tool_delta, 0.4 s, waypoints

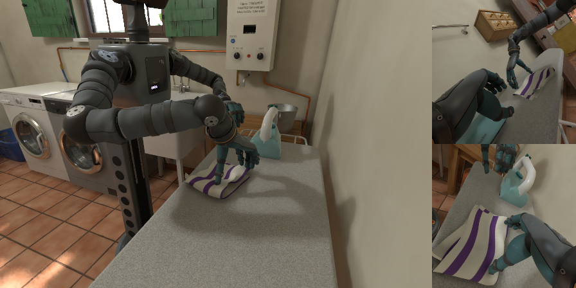R 46 309 495, 1 100 1, 64 -1 77, 96, tips 15 -12 123, 21 106 124, 4 107 125, -13 107 122, -28 104 102. L 47 265 701, 14 72 -68, -14 70 70, 45, tips 15 -17 125, 21 -77 125, 4 -77 125, -12 -78 122, -28 -80 109. Camera 1230, 0 42 91, 100 -1 0

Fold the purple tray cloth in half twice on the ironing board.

R500500519500500500500t500501500i500500501m500500500r500500500l500500500 L500500500500500500501t500500500i500501500m500500500r500500500l500500500
